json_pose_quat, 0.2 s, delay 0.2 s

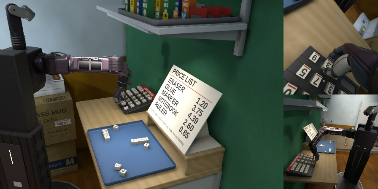R 381 -436 57, 25 -32 -91, -48 78 -41, 21, tips 14 21 105, 20 55 106, 5 55 105, -8 36 47, -18 35 43. Base. Camera -1037 -836 758, 90 17 -40, 19 -98 1
{"arm": {"position": [0.381, -0.436, 0.057], "rotation": [0.079, -0.272, 0.939, -0.193], "gripper": 0.021, "thumb": [0.014, 0.021, 0.105], "index": [0.020, 0.055, 0.106], "middle": [0.005, 0.055, 0.105], "ring": [-0.008, 0.036, 0.047], "little": [-0.018, 0.035, 0.043]}, "base": [0.000, 0.000, 0.000]}

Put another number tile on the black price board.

{"arm": {"position": [0.382, -0.439, 0.044], "rotation": [0.076, -0.273, 0.940, -0.191], "gripper": 0.007, "thumb": [0.015, 0.036, 0.101], "index": [0.019, 0.048, 0.104], "middle": [0.004, 0.047, 0.102], "ring": [-0.009, 0.036, 0.047]}}
